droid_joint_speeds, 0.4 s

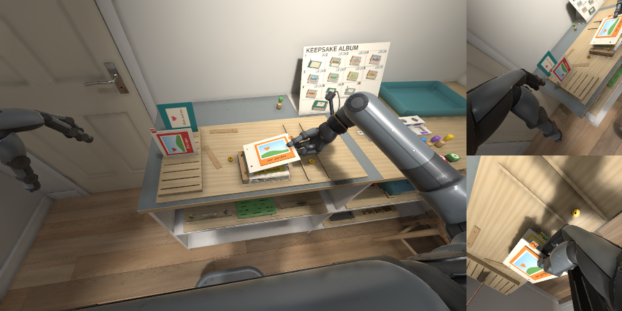R joints 8 62 -3 111 99 -89 116, 490 -263 121, -1 96 -28, 0 -28 -96, 0, tips 17 39 123, 24 55 124, 6 54 124, -14 43 56. L joints 67 146 -64 136 -48 46 164, 372 294 307, 0 1 -100, -94 34 0, 96, tips 17 13 122, 29 -106 123, 6 -107 125, -18 -107 121. Torso joints 676. Base. Head -8 52. Camera 125 -10 574, 61 -9 -79, -14 -99 0

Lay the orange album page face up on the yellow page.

[-0.07, -0.04, 0.01, 0.07, -0.05, 0.09, -0.02, 1.00, 0.000, 0.000, 0.000, 0.000, 0.000, 0.000, 0.000, 0.000, 0.000, 0.000, 0.000, 0.000, 0.00, 0.00, 0.00, 0.00, 0.00, 0.00, 0.00, 0.00, 0.000, 0.000, 0.000, 0.000, 0.000, 0.000, 0.000, 0.000, 0.000, 0.000, 0.000, 0.000, 0.000, 0.000, 0.000, 0.000, 0.00, 0.00]
